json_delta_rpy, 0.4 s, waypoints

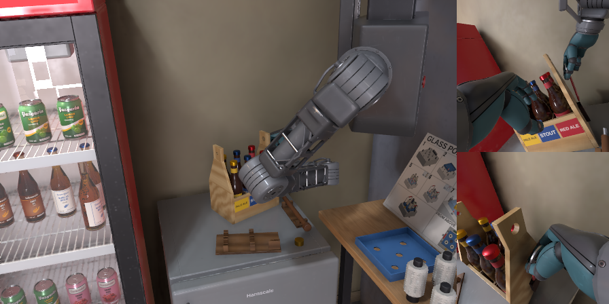R 422 -275 190, 15 63 -76, 96 -29 -5, 0, tips 17 37 122, 18 51 122, 7 46 63, -10 44 56. L 337 -121 186, 61 -27 -75, -73 19 -66, 45, tips 14 -17 125, 24 -77 125, 6 -77 126, -10 -40 66. Base. Camera -74 1145 843, 40 -83 -39, -91 -41 -6

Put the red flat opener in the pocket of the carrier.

{"right": {"position": {"x": -2.9, "y": 4.6, "z": -3.9}, "rotation": {"roll": 1.0, "pitch": 0.8, "yaw": 7.8}, "thumb": {"thumb_x": -0.2, "thumb_y": 9.0, "thumb_z": -3.0}, "index": {"index_x": 0.2, "index_y": -2.9, "index_z": -1.0}, "middle": {"middle_x": -0.2, "middle_y": -0.4, "middle_z": -0.5}, "ring": {"ring_x": 0.0, "ring_y": -0.6, "ring_z": 0.3}}, "left": {"position": {"x": -0.1, "y": 0.1, "z": 0.0}, "thumb": {"thumb_x": 0.1, "thumb_y": -0.3, "thumb_z": 0.0}, "index": {"index_x": 0.0, "index_y": -0.2, "index_z": 0.7}, "middle": {"middle_x": 0.0, "middle_y": -0.1, "middle_z": 0.0}, "ring": {"ring_x": 0.0, "ring_y": -0.1, "ring_z": -0.8}}}
